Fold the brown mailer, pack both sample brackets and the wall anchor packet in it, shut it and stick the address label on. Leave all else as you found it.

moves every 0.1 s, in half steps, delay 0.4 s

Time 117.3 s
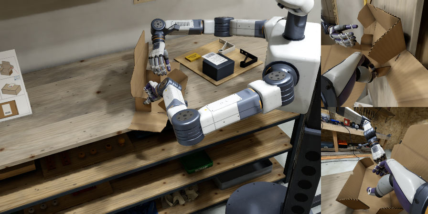C537 R503751645531585458463470412051t515513625i521579626m504581625r488581622l473583609e574720689 L480767605432573511484500401000t513458624i516446625m507455563r490457556l478459551e519714496

hold
R497500499
hold
hold
hold
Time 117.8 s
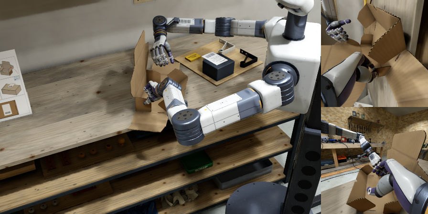C537 R506744651538573443455461420051t515513625i521579626m504581625r488581622l473583609e575721690 L480767605432573511484500401000t514458624i516446625m507455563r490457556l478459551e519714496

R497502499
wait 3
Rt505502500i500505499
Rt530518498i501522497m500512502r500504501l500501500
Rt550541486i503541489m500538499r499515500l497507498
Rt548560468i505548480m500558487r497539494l493519493
Rt519568456i504537479m500556476r495553480l489533482
Rt489556460r496544477l491529481
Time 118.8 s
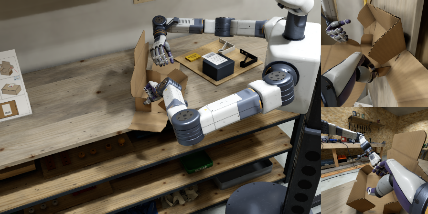C537 R505744651538573443455461420052t516514625i521580626m504581625r488581622l473583609e575721690 L480767605432573511484500401000t514458624i516446625m507455563r490457555l478459551e519714496

Rt484530479i501509492m500513489l495519485
Rt487511494i501506493m500505495r499508492l498508492
Rt495502500r500503497l499504495
R498522501t497501500
R498556501r500501499e497516492
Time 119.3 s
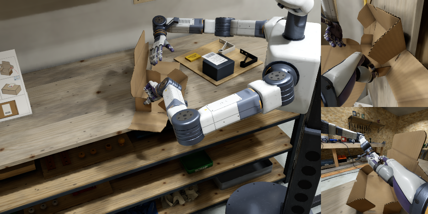C537 R505744651538573443455461420035t570593581i526637603m504648607r483636606l462614594e575721690 L480767605432573511484500401000t514458624i516446625m507455563r490457555l478459551e519714496

R500582500e496524486
R500592500
R500588500
R500580500
R499562498
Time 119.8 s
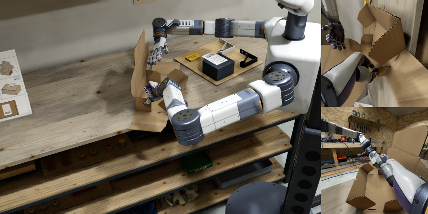C537 R505748651538573443455461420029t556604574i527643597m504653602r482645598l460623585e575723689 L480767605432573511484500401000t515458624i516446625m507455563r490457555l478459551e519714496

R500546500
R498526501
R498518501502498499500l500499501
hold
Rl500499501 Lt510480492i504518492
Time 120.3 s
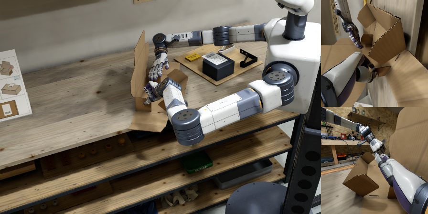C537 R506769651538573443455461420029t556604574i527643597m504653602r482645597l460623585e572730683 L480767605432573511484500401000t515458624i516446625m507455563r490457555l478459551e519714496

Rl500499501
Rl500499501 Lt508485494i503514494
Lt502495498i501505498
Rl500500501 Lt499501500i500499500
Lt499503500i499497500
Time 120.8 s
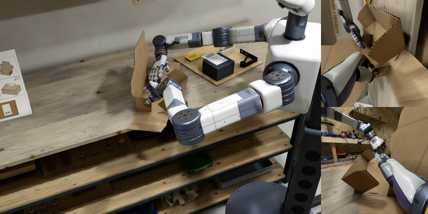C537 R505771651536575444457460419029t556604574i527643597m504653602r482645597l460622586e572730682 L480767605432573511484500401000t515458624i516446625m507455563r490457555l478459551e519714496

Rl500501500 Lt499505500i499496500
Rl500501499 Lt500519499i499484499m500501505r500502504l500500503
Rl501500500 Lt500528500i499472499m500501504r500501503l500501503
Rl500501499 Lt501535500i499466500m500501508r500502507l501502506
Rl500502497 Lt501532500i500466499m500500506r500501504l500501503
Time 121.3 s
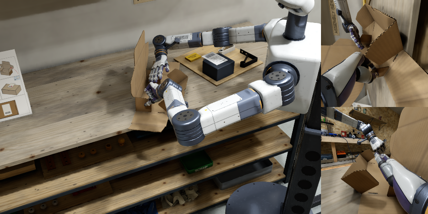C537 R505771651535575444457460419029t556604574i527643597m504653602r482645597l460622587e572730682 L481768604433573510484500401000t515461624i516443626m507455563r490457555l478459551e519715496

Lt501522499m500500506
Rl500502497 Lt500514498i501489498r500500502l500500502
hold
Rl499503496 Lm500500501r500500502
Lr500500502l500500502
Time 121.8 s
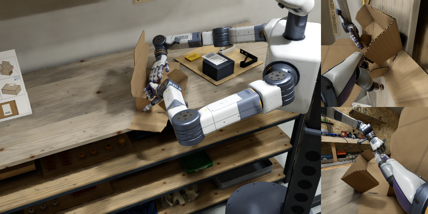C537 R505771651535575444457460419029t556604574i527643597m504653602r482645597l461622587e572730682 L480769604433573510485499401059t515502625i515400625m507457571r490459562l478460556e519715496

Rl499502496 Lt500501500
Rl499502496 Lr500500502l501500501
Rl499502496
Rl499502496
Rl499501495
Rl499502495
L497498502
Rl500500498 L497468502
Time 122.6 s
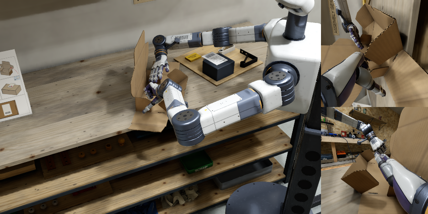C537 R505771651535575445457460419029t556604574i527643597m504653602r482645597l460623586e572730682 L480768604433573510485499401072t515512623i515394624m507457574r490460566l479460559e519715497

Rl500501499 L498436501e494454494
Rl501500500 L503418501499498496500
L516424502499498488500
R503510501 L533440502498496479500
L550464503497494471500
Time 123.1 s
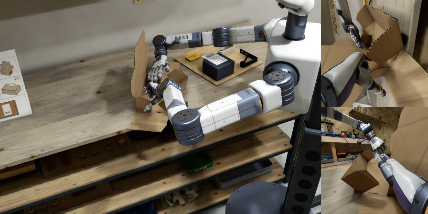C537 R505771651535575444457460419029t556604574i527643597m504653602r482645597l459624581e572730682 L480766604433573510484499401072t515512623i515394624m507457574r490460566l479460559e519713496

Rl500500501 L560480503497492466500
Rl500500502 L560486503498492465500
L562490502497492463500
L560490503497492463500
Rl500499501 L560492503496492464500e497486507
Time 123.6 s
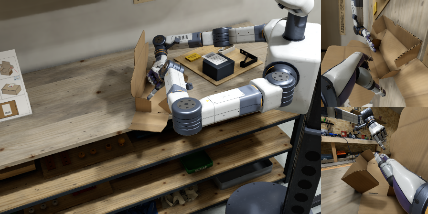C537 R505771651536575445457460419029t556604574i527643597m504653602r482645597l460624581e572731682 L488749604443581508487500401072t515512623i515394624m507457574r490460566l479460559e518701496

Rl500499501 L560492503497492466500e498486504
Rl500499502 L560490503497492466500
Rl500499502 L557492503497492466500
L534496501497496478500
Rl500499502 L511500502
